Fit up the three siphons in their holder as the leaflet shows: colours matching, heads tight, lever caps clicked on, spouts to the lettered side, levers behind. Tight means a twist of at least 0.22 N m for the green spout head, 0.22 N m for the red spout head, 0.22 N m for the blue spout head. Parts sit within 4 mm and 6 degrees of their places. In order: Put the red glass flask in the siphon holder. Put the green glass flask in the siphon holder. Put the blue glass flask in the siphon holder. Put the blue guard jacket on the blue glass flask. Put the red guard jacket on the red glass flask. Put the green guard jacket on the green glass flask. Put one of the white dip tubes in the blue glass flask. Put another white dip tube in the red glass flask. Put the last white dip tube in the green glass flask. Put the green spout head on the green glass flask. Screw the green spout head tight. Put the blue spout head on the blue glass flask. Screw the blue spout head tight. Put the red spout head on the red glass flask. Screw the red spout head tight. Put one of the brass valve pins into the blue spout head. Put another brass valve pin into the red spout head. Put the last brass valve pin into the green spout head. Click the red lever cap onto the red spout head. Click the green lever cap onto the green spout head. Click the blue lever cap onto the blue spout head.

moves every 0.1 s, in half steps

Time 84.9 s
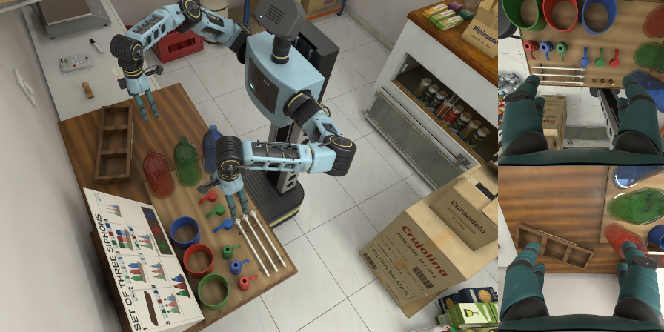C557 R422710445500600500554500416112t519434631i519566631m481566631r481434631e454670514 L498717364500600500446500584112t519566631i519434631m481434631r481566631e571680380

R501500504 L501498504
B504503499
B513510498
B524519496
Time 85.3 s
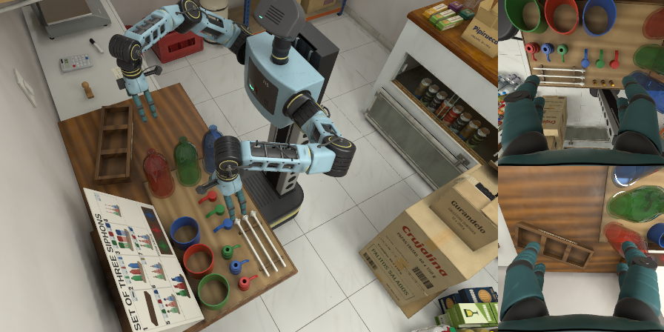C557 R420710443500600500554500416112t519434631i519566631m481566631r481434631e453670511 L497716362500600500446500584112t519566631i519434631m481434631r481566631e570680377

B534526494
B542532493
R501500494 B545534493
B544533493
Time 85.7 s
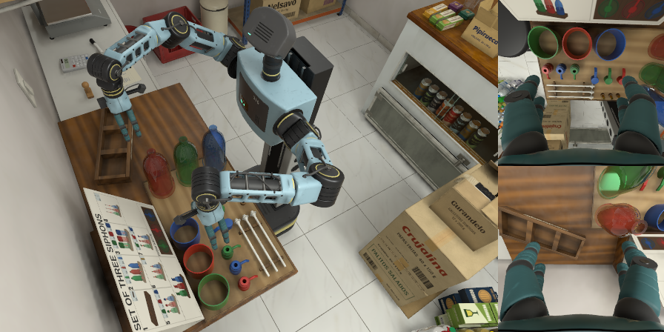C557 R410711422500600501552500415112t519434631i519566631m481566631r481434631e446671492 L485718339500600501448500585112t519566631i519434631m481434631r481566631e560680357

B538529493
B529523494
B518514497
hold
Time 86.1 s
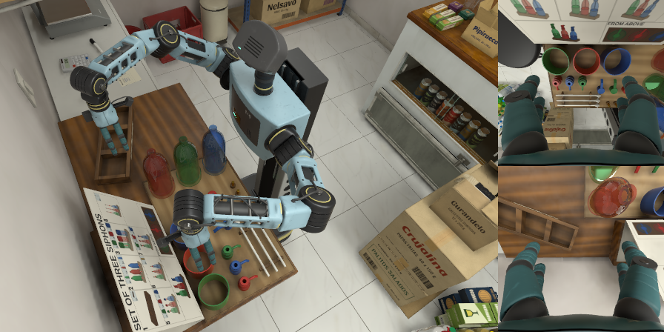C557 R405710411500600501551501414112t519434631i519566631m481566631r481434631e440670480 L478718327500600501449500586112t519566631i519434631m481434631r481566631e553680341

hold
hold
hold
hold
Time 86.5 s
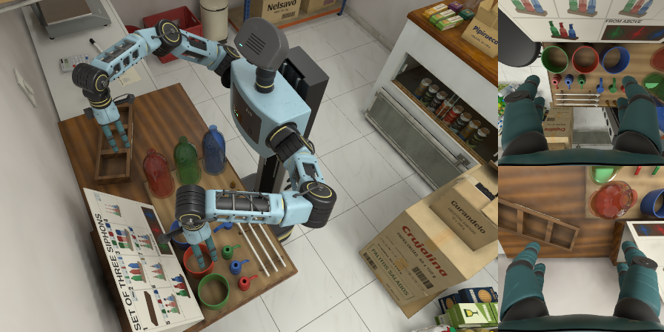C557 R406710412500600500551500414112t519434631i519566631m481566631r481434631e440670479 L479717329500600500449500586112t519566631i519434631m481434631r481566631e552680341

hold
hold
hold
hold
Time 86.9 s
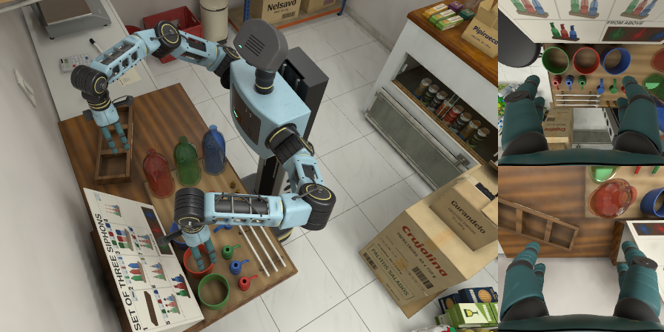C557 R405710412500600500551500414112t519434631i519566631m481566631r481434631e440670479 L479717328500600500449500586112t519566631i519434631m481434631r481566631e552680341

hold
hold
R520494497t500502500i500498500m500498500r500502500
R542490494t500512500i500488500m500488500r500512500
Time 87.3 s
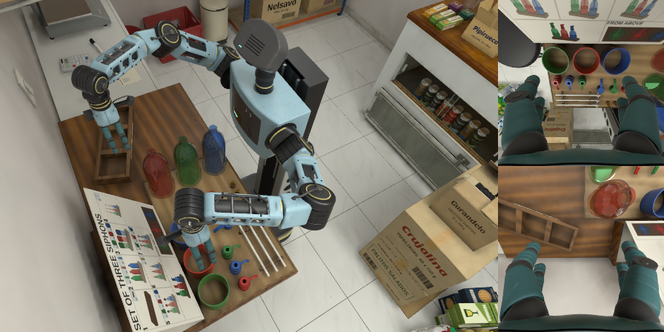C557 R407710411500600500551500414112t519436631i519564631m481564631r481436631e440670479 L478717328500600500449500586112t519566631i519434631m481434631r481566631e552680341

R573500489
R595516484t500511500i500489500m500489500r500511500
R606532482t500502501i500496501m500496501r500504501
R606540480t500514501i500479501m500479501r500521501
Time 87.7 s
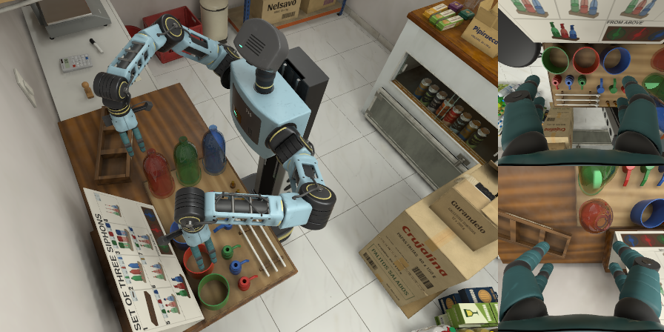C557 R421713408499600500551501414088t519448632i519552632m481552632r481448632e442666481 L479717328500600500449500586112t519566631i519434631m481434631r481566631e552680341

R593534484t500503500i500496500m500496500r500504500
R575524487t500514499i500479499m500479499r500521499
R549514493t500496498i500506498m500506498r500494498
R526506498t500495499
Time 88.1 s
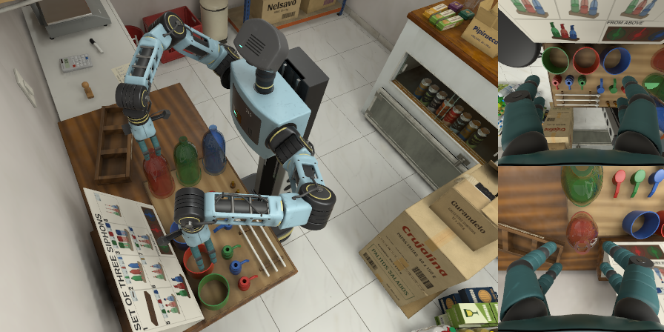C557 R432717406500600501551501414069t519455631i519541632m481541632r481459632e444664482 L479717328500600500449500586112t519566631i519434631m481434631r481566631e552680341

Ri500511499m500511499r500489499
hold
hold
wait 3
R501498506
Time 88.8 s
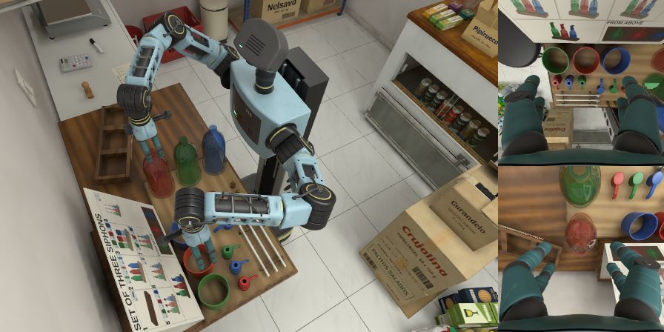C557 R433717405500600500551500414082t519451631i519549631m481549631r481451631e444664481 L479717328500600500449500586112t519566631i519434631m481434631r481566631e552680341

hold
R503498506
hold
hold
hold
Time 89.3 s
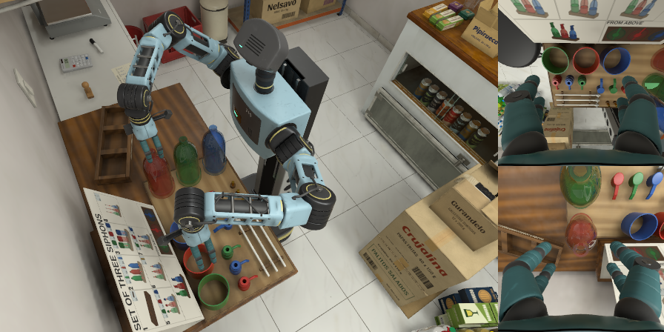C557 R433717406500600500551500414082t519451631i519549631m481549631r481451631e444664482 L479717328500600500449500586112t519566631i519434631m481434631r481566631e552680341

R501522504
R501544504
R501570504
R500586502
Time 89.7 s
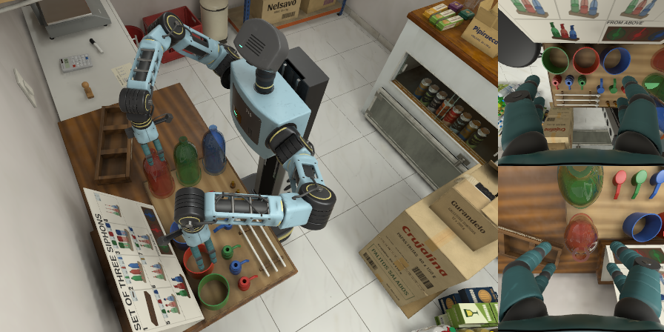C557 R433722406500600501551500414082t519451631i519549631m481549631r481451631e443665482 L479717328500600500449500586112t519566631i519434631m481434631r481566631e552680341

R501594504
R501592504
R503578504
R503562504t500505500i500496500m500496500r500504500
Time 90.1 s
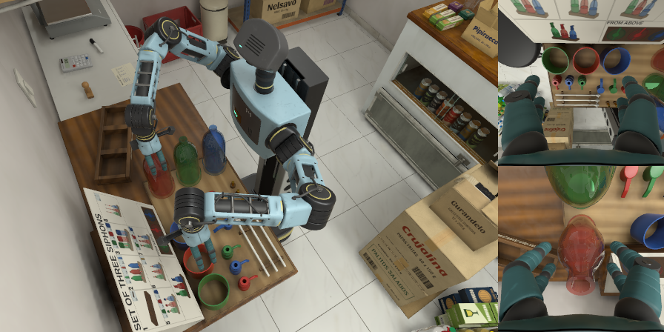C557 R433737406500600501551501414082t519451631i519549631m481549631r481451631e440669481 L479717328500600500449500586112t519566631i519434631m481434631r481566631e552680341

R503538504
R501522504t500505500i500496500m500496500r500504500
Rt500505500i500496500m500496500r500504500
Rt500505500i500496500m500496500r500504500
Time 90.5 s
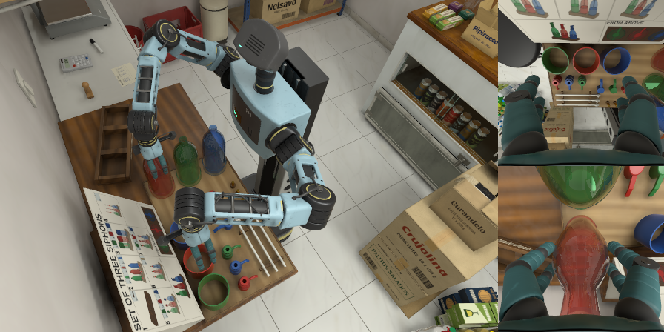C557 R433742406500600501551500414072t519456631i519545631m481545631r481455631e439671481 L479717328500600500449500586112t519566631i519434631m481434631r481566631e552680341

Rt500501500i500495500m500495500r500505500
Rt500499500m500501500r500499500
Rt500512499i500483499m500482499r500517499
Rt500526496i500465493m500464493r500536493
Rt500535491i500452484m500451484r500550483
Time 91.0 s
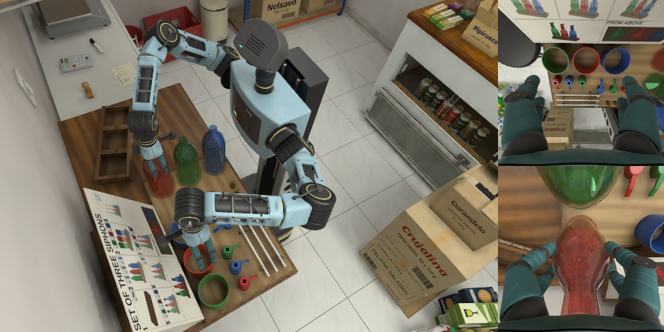C557 R433742406500600500551500414065t519460631i519541631m481542631r481458631e439671481 L479717328500600500449500586112t519566631i519434631m481434631r481566631e552680341

Rr500549484
Rt500532492i500452484m500451484
Ri500452483
R499490504
R495474509
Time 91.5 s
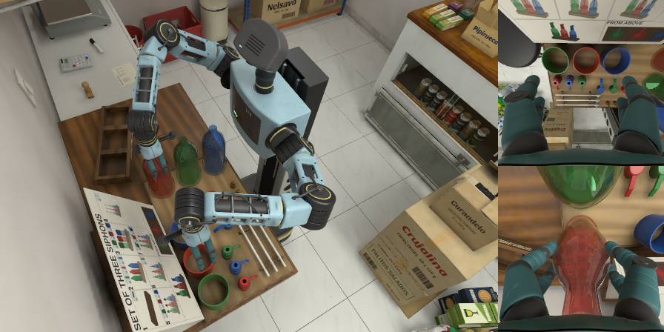C557 R433742406500600500551500414064t519461630i519541631m481542631r481459631e439671481 L479717328500600500449500586112t519566631i519434631m481434631r481566631e552680341

R477456524
R454442545
R432434569e491484558
R416438584e488490567
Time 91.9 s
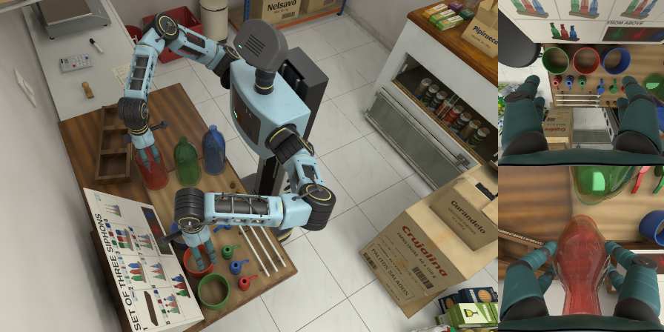C557 R425734413500600500551500414064t519461630i519541631m481542631r481459631e438669487 L479717328500600500449500586112t519566631i519434631m481434631r481566631e552680341

R408444589e486496569
R405450591e486504565
R403456592e487508561
R403462592
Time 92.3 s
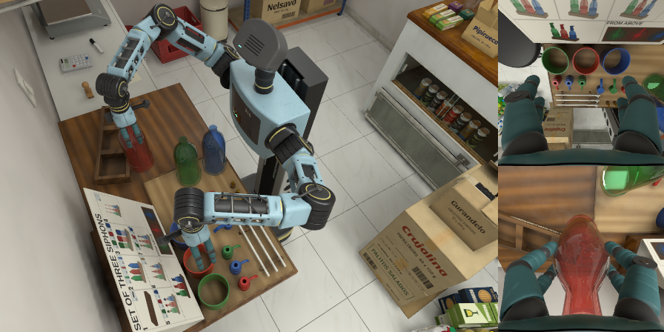C557 R409727427501600500551500414064t519461630i519541631m481542631r481459631e436669499 L478717328500600500449500586112t519566631i519434631m481434631r481566631e552680341

R403468594e478526554
R401474596
R401484596
R401494594
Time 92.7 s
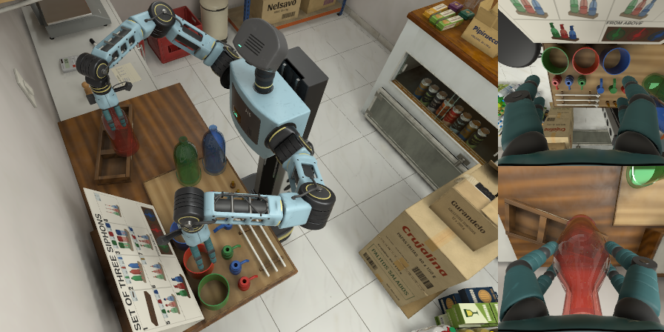C557 R393724442501600500551499414064t519461630i519541631m481542631r481459631e432673508 L478717328500600500449500586112t519566631i519434631m481434631r481566631e552680341

R410502586
R420510575
R438514560e484534515
R454514545
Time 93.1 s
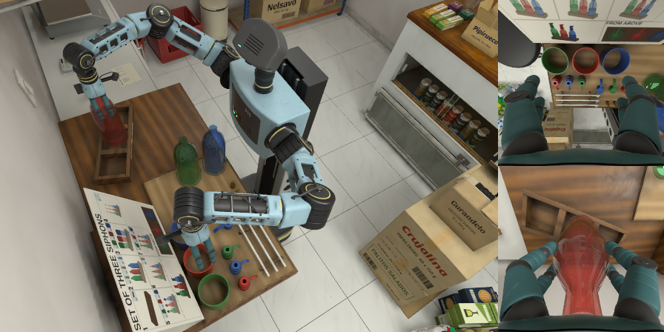C557 R380727454501600500551500414064t519461630i519541631m481542631r481459631e430677512 L478717328500600500449500586112t519566631i519434631m481434631r481566631e553680341

R472510530
hold
hold
hold
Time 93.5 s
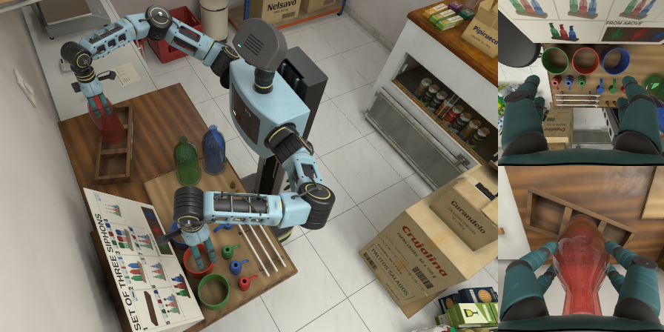C557 R377729456500600500551500414064t519461630i519541631m481542631r481459631e429680513 L478717328500600500449500586112t519566631i519434631m481434631r481566631e552680341

hold
hold
hold
R506492499
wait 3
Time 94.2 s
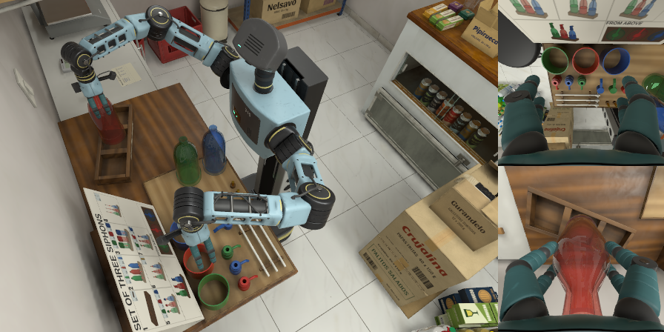C557 R377729456500600500551500414064t519461630i519541631m481542631r481459631e429680513 L478717328500600500449500586112t519566631i519434631m481434631r481566631e552680341

Ri501452483m501451483r501547484
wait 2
R504500499i501452483m501451483r501547484
R504506499i501452483m501451483r501547484
R504514499i501452483m501451483r501547484
R504516499i501452483m501451483r501547484
